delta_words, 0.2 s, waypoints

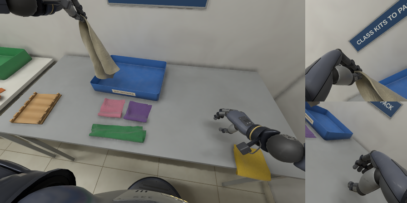R 297 493 260, -15 94 31, -19 -34 92, 36, tips 15 22 125, 21 72 125, 4 72 125, -13 73 122, -28 75 109. L -284 183 572, 9 83 56, -12 56 -82, 0, tips 16 -40 125, 23 -53 126, 4 -51 126, -13 -46 121, -28 -49 109. Base. Head 10 52. Camera 642, 0 79 61, 100 0 0

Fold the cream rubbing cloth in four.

R right 0 close 1t500500499i500500500m500499500r500500500l500501500 L right 45 up 7 near 3 tipaway 1 cw 4 open 1t501479491i498513495m500505497l500499500 B500500500 E500500
